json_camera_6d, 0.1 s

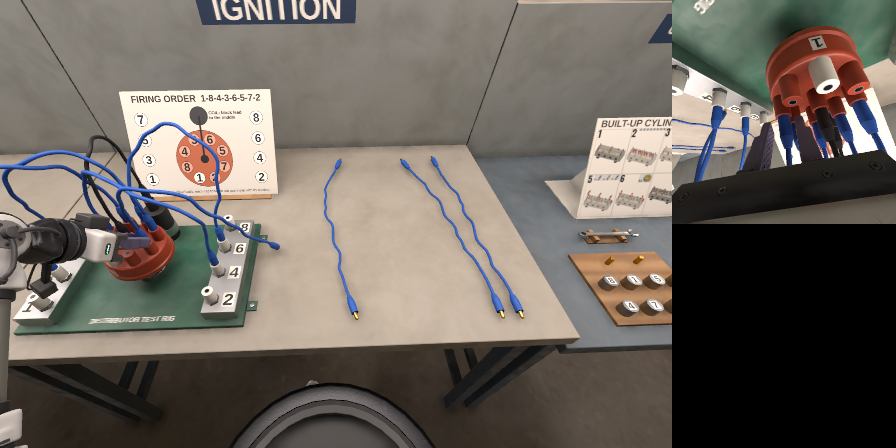R -402 33 608, 21 5 98, -95 -22 21, 28. Base. Head -2 47. Camera 634, 0 -68 -73
{"arm": {"position": [-0.402, 0.033, 0.608], "rotation": [-0.226, 0.974, 0.002, -0.952, -0.221, 0.212], "gripper": 0.028}, "base": [0.000, 0.000, 0.000], "head": [-0.029, 0.821]}

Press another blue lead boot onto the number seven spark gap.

{"arm": {"position": [-0.408, 0.039, 0.574], "rotation": [-0.201, 0.980, -0.006, -0.961, -0.196, 0.196], "gripper": 0.028}, "base": [0.000, 0.000, 0.000], "head": [-0.030, 0.821]}
